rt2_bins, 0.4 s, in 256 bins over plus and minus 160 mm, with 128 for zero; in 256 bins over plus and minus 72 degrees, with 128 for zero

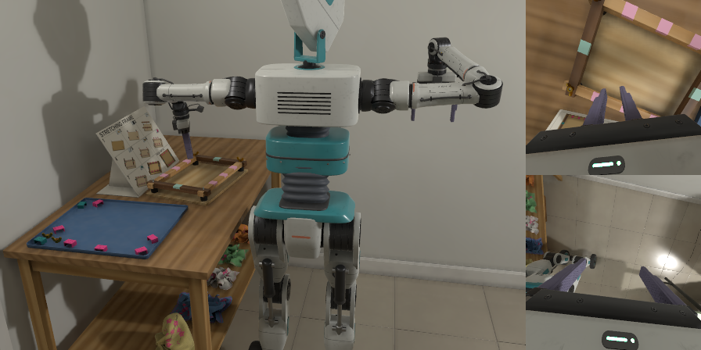R 310 -429 1077, 0 0 -100, 0 -100 0, 128. L 372 551 865, 4 -11 -99, -95 -32 -1, 31. Base. Camera -1647 -203 1623, 91 19 -38, 20 -98 -3

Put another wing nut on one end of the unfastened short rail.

0 128 128 128 128 128 128 0 85 120 127 128 127 156 193 128 128 128
